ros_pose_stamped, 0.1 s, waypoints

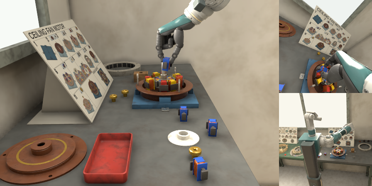R 451 -100 157, 12 -3 -99, 94 -32 12, 4, tips 15 33 124, 16 59 125, 7 45 63, -10 42 56, -22 41 51. Base. Camera 488 688 332, 6 -94 -34, -100 -5 -4
pose: {position: {x: 0.4510, y: -0.1005, z: 0.1565}, orientation: {x: 0.811, y: 0.581, z: 0.040, w: 0.048}}
gripper: {position: 0.0044}
thumb: {thumb_x: 0.0150, thumb_y: 0.0327, thumb_z: 0.1242}
index: {index_x: 0.0156, index_y: 0.0592, index_z: 0.1253}
middle: {middle_x: 0.0068, middle_y: 0.0449, middle_z: 0.0629}
ring: {ring_x: -0.0102, ring_y: 0.0421, ring_z: 0.0564}
little: {little_x: -0.0218, little_y: 0.0415, little_z: 0.0511}
base: {forward: 0.0000, left: 0.0000, turn_left: 0.000}

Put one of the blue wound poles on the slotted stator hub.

pose: {position: {x: 0.4344, y: -0.1794, z: 0.1834}, orientation: {x: 0.847, y: 0.525, z: 0.043, w: 0.072}}
gripper: {position: 0.0000}
thumb: {thumb_x: 0.0189, thumb_y: 0.0614, thumb_z: 0.1124}
index: {index_x: 0.0215, index_y: 0.0317, index_z: 0.1125}
middle: {middle_x: 0.0068, middle_y: 0.0450, middle_z: 0.0624}
ring: {ring_x: -0.0106, ring_y: 0.0424, ring_z: 0.0562}
little: {little_x: -0.0212, little_y: 0.0407, little_z: 0.0515}
base: {forward: -0.0006, left: -0.0007, turn_left: -0.001}
